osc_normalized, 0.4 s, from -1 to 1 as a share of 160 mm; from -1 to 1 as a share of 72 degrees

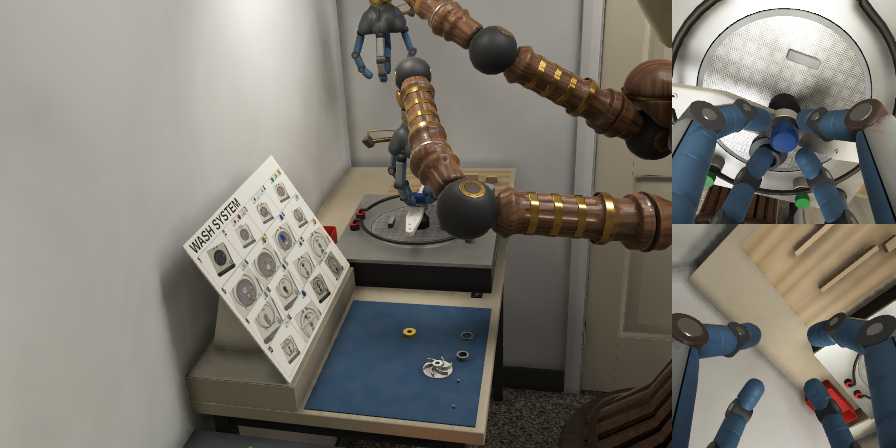R 743 -420 1215, 0 0 -100, 0 100 0, 67, tips 0 -43 179, 44 0 178, 0 44 178, -44 0 178. L 637 -46 1012, 0 0 -100, 85 -53 0, 41, tips 0 30 179, 31 0 179, 0 -30 179, -30 0 179. Camera 507 1494 1679, 19 -88 -43, -98 -17 -10

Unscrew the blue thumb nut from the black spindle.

[0.000, 0.000, 0.000, 0.000, 0.000, 0.000, 0.31, 0.000, 0.000, 0.000, 0.000, 0.000, 0.000, 0.000, 0.000, 0.000, 0.000, 0.000, 0.000, 0.002, -0.001, 0.001, 0.001, 0.002, 0.026, 0.69, 0.000, -0.027, 0.001, -0.030, 0.000, -0.004, 0.000, 0.034, -0.003, 0.033, 0.000, -0.001]
